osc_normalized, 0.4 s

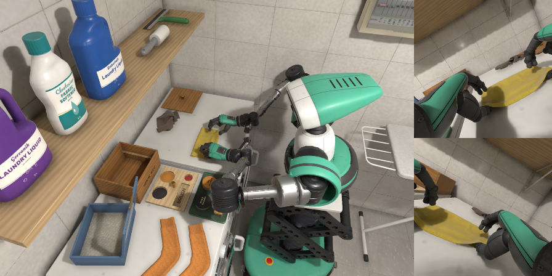R 511 -195 25, 58 21 -79, 81 -1 59, 30, tips 15 27 123, 24 72 125, 7 73 125, -10 41 63, -21 39 59. L 502 -32 26, 58 -21 -79, -81 -1 -59, 33, tips 15 -24 124, 24 -72 125, 6 -72 125, -10 -41 63, -22 -39 59. Base. Camera 243 861 1043, 20 -69 -70, -96 -28 0

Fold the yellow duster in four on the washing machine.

[0.003, -0.001, 0.004, -0.001, -0.005, -0.001, 0.10, -0.002, -0.037, 0.005, 0.000, 0.000, 0.000, 0.000, 0.000, 0.000, 0.000, -0.001, 0.014, 0.000, 0.000, 0.000, 0.001, 0.001, 0.002, 0.000, 0.000, 0.000, 0.19, 0.002, 0.014, 0.006, 0.000, 0.000, 0.000, 0.000, 0.000, 0.000, 0.000, 0.007, 0.015, 0.000, 0.000, 0.000, 0.000, 0.000, 0.000]
